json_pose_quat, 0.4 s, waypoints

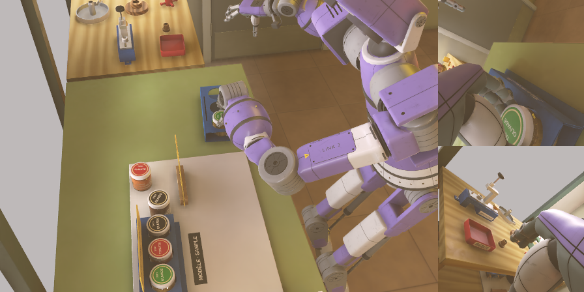R 282 -601 168, 21 -37 -91, 81 -45 37, 96, tips 15 -12 123, 24 106 124, 6 105 125, -10 40 66. L 405 -248 66, 34 -15 -93, 40 92 0, 51, tips 15 -12 124, 24 -78 125, 6 -78 126, -10 -43 56. Base. Camera 584 834 1069, -11 -69 -72, -99 15 1
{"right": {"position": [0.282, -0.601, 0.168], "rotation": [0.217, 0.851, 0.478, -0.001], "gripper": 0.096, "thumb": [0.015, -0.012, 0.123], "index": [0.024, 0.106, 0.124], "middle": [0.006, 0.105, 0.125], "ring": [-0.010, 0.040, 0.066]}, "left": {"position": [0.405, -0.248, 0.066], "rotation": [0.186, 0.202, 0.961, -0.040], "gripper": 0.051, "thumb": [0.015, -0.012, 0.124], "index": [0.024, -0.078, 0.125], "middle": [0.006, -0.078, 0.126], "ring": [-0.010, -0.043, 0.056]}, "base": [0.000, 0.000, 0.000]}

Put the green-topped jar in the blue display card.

{"right": {"position": [0.308, -0.551, 0.170], "rotation": [0.187, 0.832, 0.521, -0.004], "gripper": 0.077, "thumb": [0.015, -0.002, 0.124], "index": [0.023, 0.096, 0.126], "middle": [0.006, 0.096, 0.125], "ring": [-0.011, 0.040, 0.066]}, "left": {"position": [0.405, -0.244, 0.082], "rotation": [0.186, 0.189, 0.963, -0.036], "gripper": 0.055, "thumb": [0.015, -0.010, 0.125], "index": [0.024, -0.081, 0.125], "middle": [0.006, -0.081, 0.126], "ring": [-0.010, -0.042, 0.056]}}
